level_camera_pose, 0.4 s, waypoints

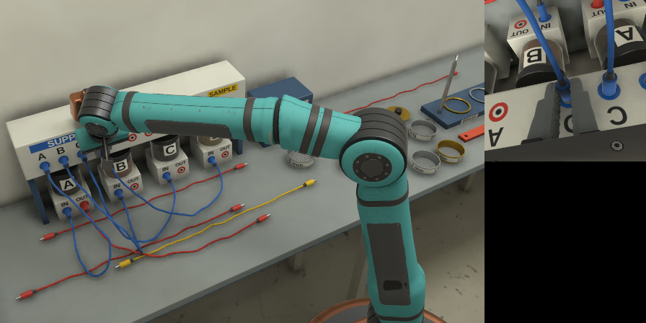R -337 847 980, -24 87 43, -88 0 -48, 12. Camera 1056, 0 67 74, 100 -1 0
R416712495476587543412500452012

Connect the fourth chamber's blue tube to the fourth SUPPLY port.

R415712498476587544412500452000
